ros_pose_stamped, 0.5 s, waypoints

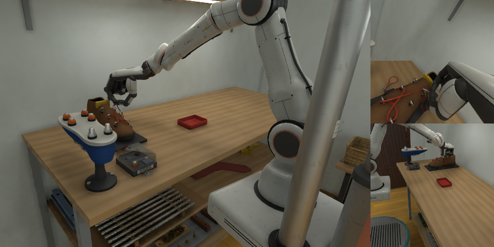R 722 239 115, 19 24 -95, 76 57 30, 0, tips 25 56 154, 27 75 157, 10 63 91, -14 59 82, -31 58 74. Base. Camera -253 597 445, 75 -55 -37, -58 -82 4
pose: {position: {x: 0.7220, y: 0.2391, z: 0.1148}, orientation: {x: 0.435, y: 0.887, z: 0.153, w: 0.031}}
gripper: {position: 0.0000}
thumb: {thumb_x: 0.0246, thumb_y: 0.0560, thumb_z: 0.1541}
index: {index_x: 0.0267, index_y: 0.0747, index_z: 0.1574}
middle: {middle_x: 0.0096, middle_y: 0.0631, middle_z: 0.0912}
ring: {ring_x: -0.0141, ring_y: 0.0594, ring_z: 0.0817}
little: {little_x: -0.0306, little_y: 0.0582, little_z: 0.0744}
base: {forward: 0.0000, left: 0.0000, turn_left: 0.000}

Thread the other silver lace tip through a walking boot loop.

pose: {position: {x: 0.7194, y: 0.2785, z: 0.1225}, orientation: {x: 0.316, y: 0.940, z: 0.116, w: 0.052}}
thumb: {thumb_x: 0.0245, thumb_y: 0.0595, thumb_z: 0.1525}
index: {index_x: 0.0274, index_y: 0.0706, index_z: 0.1551}
middle: {middle_x: 0.0095, middle_y: 0.0632, middle_z: 0.0912}
ring: {ring_x: -0.0142, ring_y: 0.0597, ring_z: 0.0814}
little: {little_x: -0.0302, little_y: 0.0583, little_z: 0.0746}
base: {forward: 0.0000, left: 0.0002, turn_left: 0.000}
